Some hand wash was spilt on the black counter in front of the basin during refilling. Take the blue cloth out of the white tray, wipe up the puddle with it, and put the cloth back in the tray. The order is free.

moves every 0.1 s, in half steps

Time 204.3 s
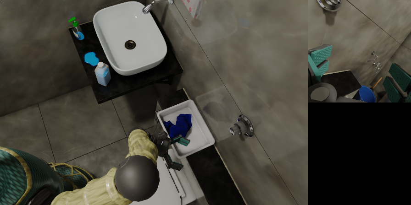C567 R551781307594507466467481407112e499672269

hold
R500508513501500506500
R501522534505502514500
R504540556509504525500
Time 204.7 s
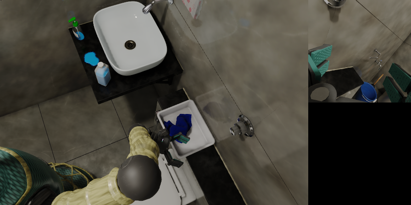C567 R551785312592515465468481407112e501673269

R508552575511504531500
R508560585511502534500
R507564589510498536500
R506566591510492533500
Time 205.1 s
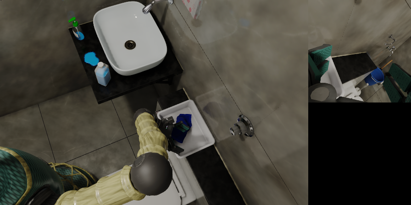C567 R553798330585540466472480406112e509681273

R505566588512486530500
R503566584515482527500
R503566584517478523500
R500568581518474519500
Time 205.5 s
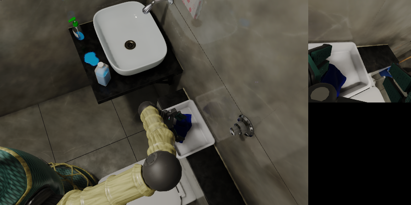C567 R554813349579558482487486402112e517691276

R498570577519472518500
R497564566521474516500
R495552552519478512500
R495532532512486507500
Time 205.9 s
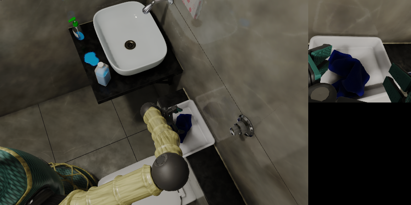C567 R553826362574567502504498400112e524700277

R497514513
hold
hold
R500502500502498501464
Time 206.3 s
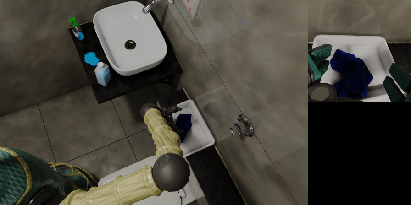C567 R553827363574567504506500400112e525702277

R505520504501500506500
R509540505500500510500
R514562508498498516500
R517574508500498520500
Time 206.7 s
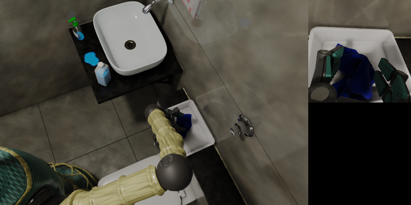C567 R556837364567574504507500400076e528707277

R517574508500500520500
R514568508498500519500
R511560506
R509552502
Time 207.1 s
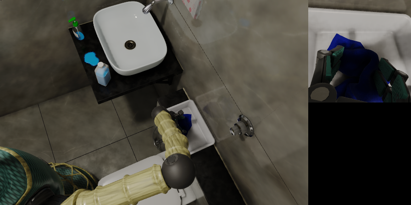C567 R559850366559581503506499400076e533717280

R506540499502498501500
R504528501
R503518500
hold
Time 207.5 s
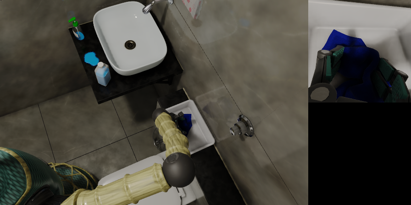C567 R560856365559581503507499400075e534721282

hold
hold
hold
hold
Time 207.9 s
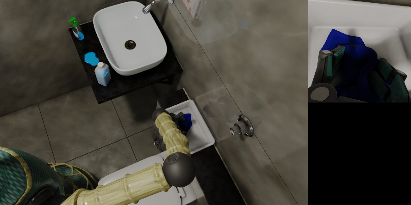C567 R560857365558581504507499400072e534722282

hold
R504500501501502498490
R507500501501502498490
R506500502500500500490
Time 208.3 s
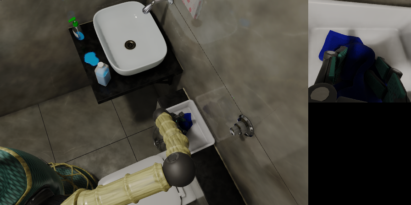C567 R561857366559581503507500400061e534722282

R502498501500500500490
R500498500501500498490
R500498500501500498490
R500498500500500500490
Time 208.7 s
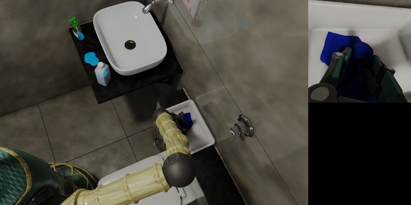C567 R561856366559581504507500400043e534721282

R500498500500500500490
R500498500500500500490
R500494500501500498490
R500476500502498497490
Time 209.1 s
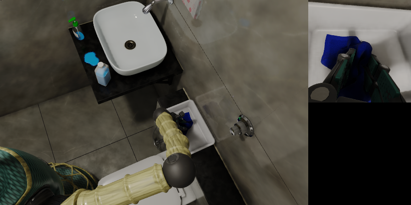C567 R561854366559581504507500400030e534721281

R498450499502496494490
R496422499502494491490
R494402501501494488490e475438473
R490396503501494488490
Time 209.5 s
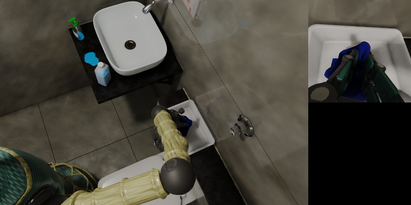C567 R560840365563577507511501401017e531711275

R484396505501494488491
R479400507501494488491
R474402510501494488492
R465406516500492487492
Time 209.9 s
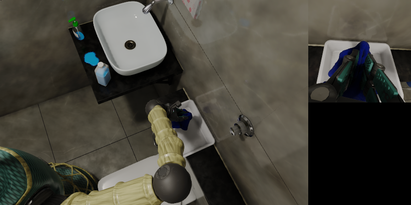C567 R555815367570571512516502401015e525699268

R460406519500492487492
R452412523501492488500
R448416525501492488500
R445420525500492487500
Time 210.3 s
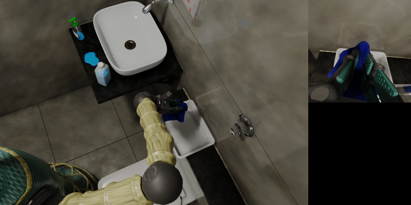C567 R544796372575564517521501402015e517688267

R445422528501492488500
R452434523500494490500
R464450517501494493500
R483472509
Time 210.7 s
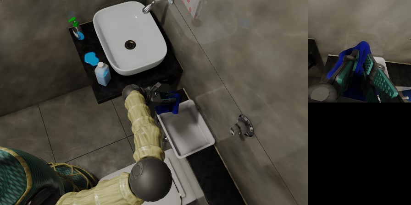C567 R535784376578559520524501403015e508679269

R495492504
hold
R500500500498496499500
hold
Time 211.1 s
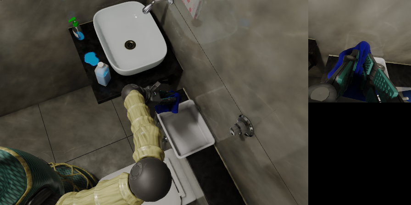C567 R535783377578559520525500403015e508679269

hold
hold
R499500502
hold
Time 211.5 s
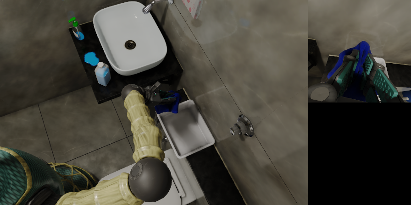C567 R535783377578559520525500403015e508679269

hold
hold
hold
hold
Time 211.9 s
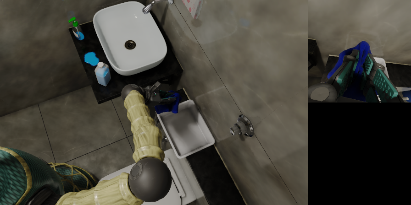C567 R535783377578559520525500403015e508679269

hold
hold
hold
R477490513498490499500
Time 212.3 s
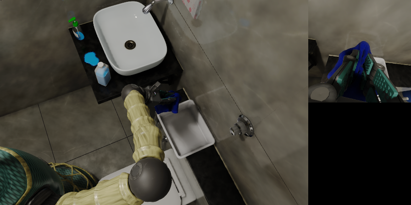C567 R535783377578559521525500403015e508679269

R451478528498482499500
R428466540500476497500
R414460549501472498500
R410460551500472500500
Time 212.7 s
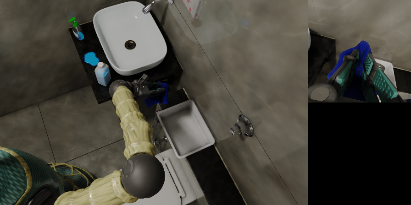C567 R518775386575558533541500409014e503675271

R411462550500472500500
R408460553501470498500e467478513
R408458553501468498500
R408458550501468498500
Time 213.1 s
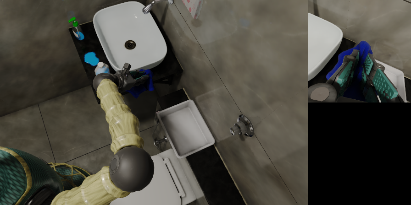C567 R498767398567557548558500419014e496670274

R411460550501470498500
R410462551501470498500
R408462553501470498500
R407462554501470498500
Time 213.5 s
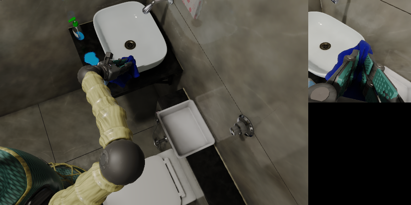C567 R479758409557555561573499432014e490667278

R409466556501470498500
R409472558501472498500
R411476560502478501500
R412482561502490501500
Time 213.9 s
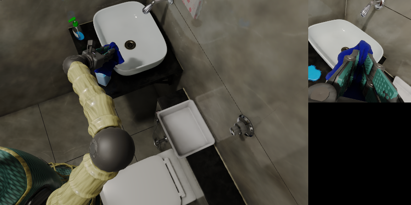C567 R459752422547555569582500443014e483666286

R411484562500502500500
R411490565500506500500
R411494565499506502500e414502578
R414500565499508502500e415508576
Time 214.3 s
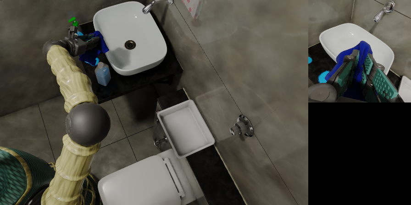C567 R442751434551556566579500439014e466665302

R413502564500508500500
R414514562500508500500
R415528558500508500500
R418546547500508500500
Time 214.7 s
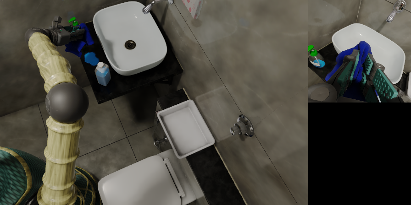C567 R421756449556557561574499433014e449670320

R426562536500510500500
R437582522500512500500
R451592508500512500500
R466600494499510502500e473550558
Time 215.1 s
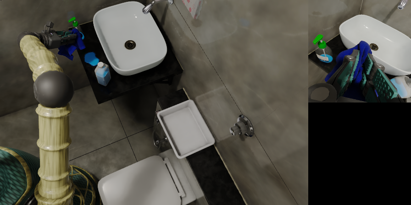C567 R408774453560557556569499427014e435679334

R478604486499512502500e497560559
R495606484499514502500e519572560
R508602486500514500500e530574556
R525594491500510500500
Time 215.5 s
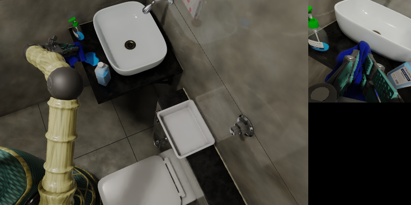C567 R408797450564558551563500422014e438693346

R540586498500506500500
R552574502
R558566504
R554554506
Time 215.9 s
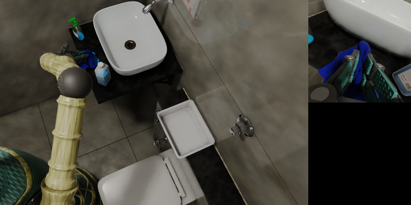C567 R419813451564558551562499422014e443702352

R544546506
R532534505
R522524504
R514514501
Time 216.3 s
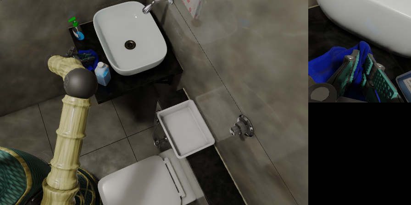C567 R425819452564558551562500422014e447706354

hold
hold
hold
hold
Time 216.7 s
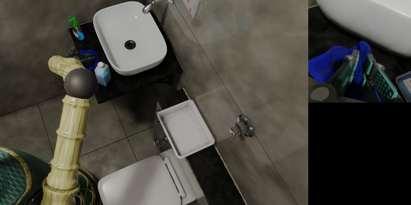C567 R425819452564558551562500422014e447706353

hold
R503508502
R502506504
R501506506500500500500
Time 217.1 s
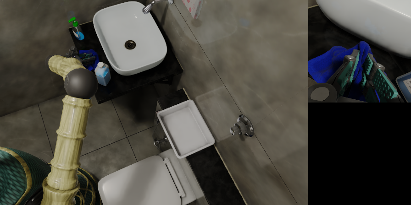C567 R425819452564558551562500422014e447706354

R499506507
R499506507
R499506507500500500500
R499506507
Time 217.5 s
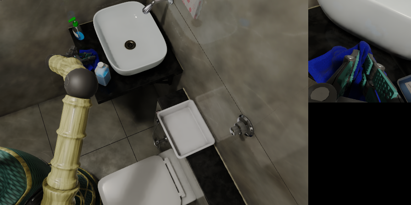C567 R425818454563558552563499423014e447706354

R498506509500500500500
R498506509500498500500
R497506508
R497506508
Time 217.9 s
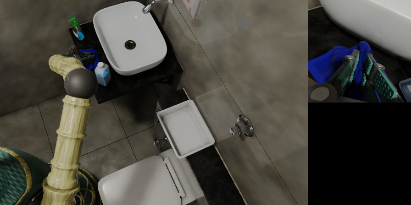C567 R425818455563558552564499424014e447707354

R497506510500498503500
R497506510
R497506508500498500500
R497506508
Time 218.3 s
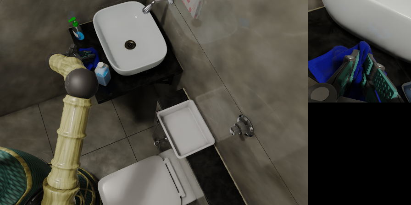C567 R424819457562558554566499425014e447707354

R497506508500498500500
R498506509
R497506510502498501500
R497506510502496501500
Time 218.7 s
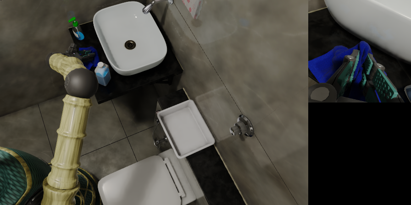C567 R424819458561557555567500426014e447708355

R495506509
R497506510
R496506512500496500500
R496506512
